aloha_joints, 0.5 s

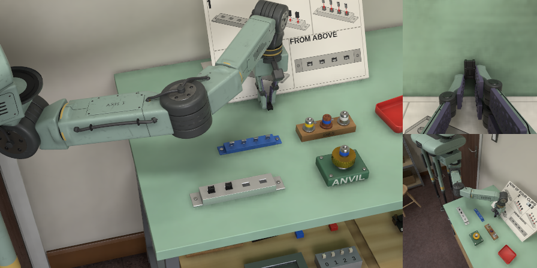R joints 39 99 -91 74 -81 92 140, 840 -16 19, 0 0 -100, -97 26 0, 14. Torso joints 570. Base. Camera 86 -1140 1121, 33 66 -67, 88 -47 -3
[0.676, 1.735, -1.581, 1.287, -1.412, 1.605, 2.447, 0.11, 0.570, 0.000, 0.000, 0.000]

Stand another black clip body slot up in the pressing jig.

[0.679, 1.770, -1.554, 1.276, -1.384, 1.637, 2.426, 0.09, 0.570, 0.000, 0.000, 0.000]
